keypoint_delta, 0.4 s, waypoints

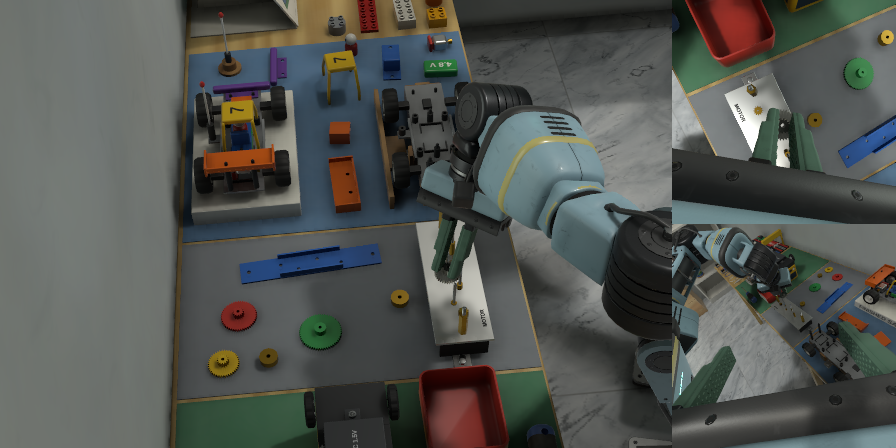R 239 730 1186, -34 48 -81, -90 10 43, 110. L 92 994 788, -26 89 -38, -84 -1 54, 12. Base. Camera 1887, -4 75 65, 100 5 0

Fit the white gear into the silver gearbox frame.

R500500500 L508504497512501492492501506 B500500500
